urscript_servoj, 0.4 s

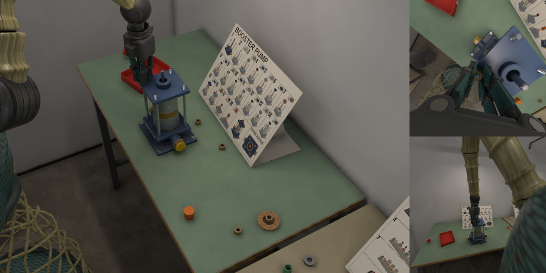R joints 148 -9 -33 135 51 -32 132, 479 -403 241, -1 1 -100, -41 -91 -1, 16. Torso joints 705. Base. Camera -584 -813 1112, 69 14 -71, 20 -98 0
servoj([2.5781, -0.1582, -0.5759, 2.3614, 0.8954, -0.5511, 2.3064])
rq_move(219)
set_torso([0.705])
set_base([0.000, 0.000, 0.0000])

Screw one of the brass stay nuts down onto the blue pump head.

servoj([2.5392, -0.2182, -0.6182, 2.3584, 0.9810, -0.6076, 2.5260])
rq_move(223)
set_base([0.000, 0.000, 0.0003])
